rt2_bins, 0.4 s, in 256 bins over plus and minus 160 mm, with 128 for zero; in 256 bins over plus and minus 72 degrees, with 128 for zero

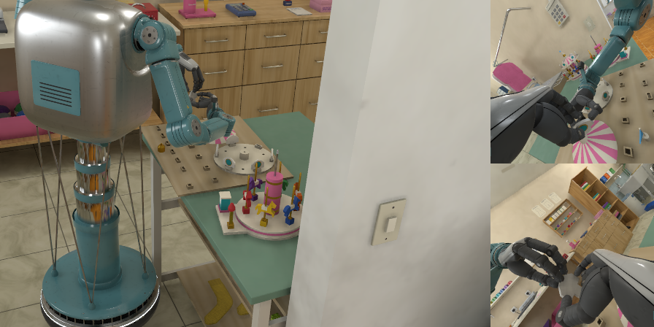R 351 -215 172, 6 100 6, 100 -5 -2, 28, tips 16 18 107, 16 77 108, 6 45 63. L 351 -210 204, -5 -19 -98, 7 98 -20, 20, tips 15 -29 125, 22 -64 126, 4 -64 125. Base. Camera -1520 -1132 1084, 82 30 -50, 38 -92 7

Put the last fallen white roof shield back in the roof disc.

0 128 128 128 128 128 128 221 128 128 128 128 128 128 128 128 128 127 126 117 128 128 128 202 128 128 128 128 128 128 128 128 128 128 128 128
